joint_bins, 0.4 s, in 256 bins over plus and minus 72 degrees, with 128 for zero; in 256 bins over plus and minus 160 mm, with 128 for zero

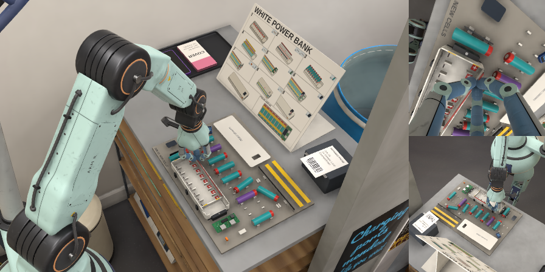R joints -26 25 114 -8 28 31, 413 206 50, 10 4 -99, 99 3 10, 0, tips 0 -9 147, 6 4 146, -6 4 145. Torso joints 275. Base. Camera 40 -531 1062, 32 59 -74, 88 -48 0

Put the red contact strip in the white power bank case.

128 128 128 128 128 128 22 128 120 129 136 133 130 120 133 130 128 128 128 128
